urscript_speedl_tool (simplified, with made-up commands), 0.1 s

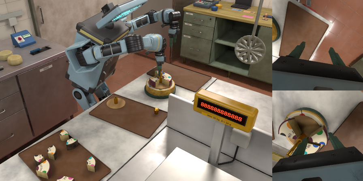R 154 889 1627, 1 99 -14, -5 14 99, 72. L 277 792 1911, 0 100 0, 41 0 91, 81. Base. Camera 1003, 0 54 84, 100 1 0

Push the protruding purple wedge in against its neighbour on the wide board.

right: speedl(in_tool([0.003, -0.047, 0.012, 0.05, 0.01, -0.04]), a=5)
right: rq_move(87)
left: speedl(in_tool([0.000, 0.000, 0.000, 0.00, 0.00, 0.00]), a=5)
left: rq_move(66)
set_base([0.000, 0.000, 0.00])
